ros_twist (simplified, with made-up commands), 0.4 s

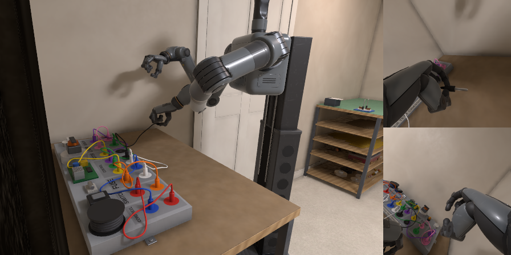R 530 -103 334, 38 40 -83, 61 57 55, 9, tips 17 29 108, 26 64 109, 6 44 75, -13 40 67. L 489 -36 103, 21 -16 -96, -98 2 -22, 0, tips 14 -34 107, 25 -55 109, 6 -45 64, -14 -42 56. Base. Camera 498 1038 408, -15 -95 -28, -99 15 4

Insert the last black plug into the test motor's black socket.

right_twist: {linear: {x: 0.000, y: 0.000, z: 0.000}, angular: {x: 0.00, y: 0.00, z: 0.00}}
right_gripper: {position: 0.009}
right_thumb: {thumb_x: 0.000, thumb_y: 0.000, thumb_z: 0.000}
right_index: {index_x: 0.000, index_y: 0.000, index_z: 0.000}
right_middle: {middle_x: 0.000, middle_y: 0.000, middle_z: 0.000}
right_ring: {ring_x: 0.000, ring_y: 0.000, ring_z: 0.000}
left_twist: {linear: {x: -0.014, y: 0.134, z: 0.101}, angular: {x: 0.51, y: -0.48, z: -0.06}}
left_gripper: {position: 0.000}
left_thumb: {thumb_x: 0.001, thumb_y: -0.006, thumb_z: -0.003}
left_index: {index_x: 0.000, index_y: 0.003, index_z: -0.005}
left_middle: {middle_x: 0.000, middle_y: 0.000, middle_z: 0.000}
left_ring: {ring_x: 0.000, ring_y: 0.000, ring_z: 0.000}
cmd_vel: {linear: {x: 0.000, y: 0.000}, angular: {z: 0.000}}
